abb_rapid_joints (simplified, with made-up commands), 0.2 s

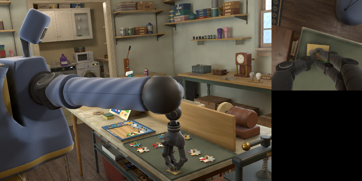R joints 117 81 -128 127 -78 -4 42, 505 -518 34, 1 1 -100, -3 100 1, 1, tips 0 -12 177, 15 15 179, -15 8 178. Torso joints 644. Base. Camera -372 -1386 656, 60 78 -20, 78 -62 -8
MoveAbsJ [117.1,81.4,-127.9,127.0,-78.3,-3.8,42.3], v10, fine, tool0;
g_MoveTo 0.9;
Set_thumb [0.0,-11.6,176.6];
Set_index [15.2,15.0,178.5];
Set_middle [-15.2,8.5,177.5];
Set_torso [643.8];
Set_base [0.0,0.0,0.0];

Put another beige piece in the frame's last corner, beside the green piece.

MoveAbsJ [117.1,81.5,-127.8,127.0,-78.4,-3.7,42.3], v10, fine, tool0;
g_MoveTo 0.0;
Set_thumb [0.0,-6.7,174.9];
Set_index [15.2,10.0,176.9];
Set_middle [-15.2,8.0,177.1];
Set_base [0.0,0.1,0.0];
